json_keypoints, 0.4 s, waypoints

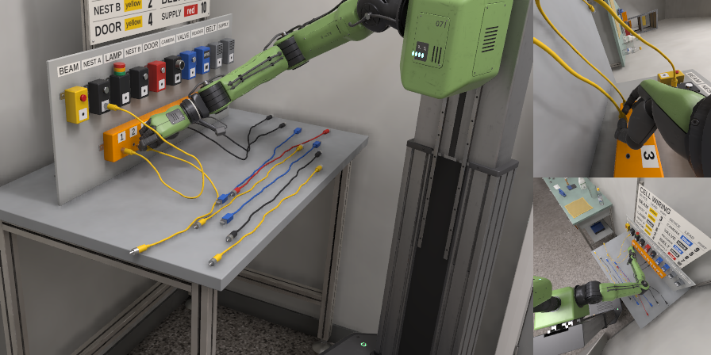R 483 -556 78, 37 -59 -72, 93 30 23, 2, tips 17 35 106, 19 60 108, 7 46 62, -10 44 55. Base. Camera 1352 712 676, -66 -63 -40, -71 70 6
{"arm": {"points": [439.2, -485.6, 164.6, 473.1, -559.7, 75.8, 493.8, -552.9, 80.8], "thumb": [17.2, 35.4, 106.3], "index": [18.6, 59.9, 108.0], "middle": [6.5, 45.7, 61.8], "ring": [-10.1, 44.0, 55.1]}, "base": [0.0, 0.0, 0.000]}

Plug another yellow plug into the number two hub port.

{"arm": {"points": [439.9, -493.0, 164.1, 477.2, -565.6, 75.6, 495.6, -559.2, 80.4], "thumb": [18.4, 44.6, 101.4], "index": [20.0, 51.0, 103.2], "middle": [6.6, 45.7, 61.7], "ring": [-10.0, 43.6, 55.1]}}
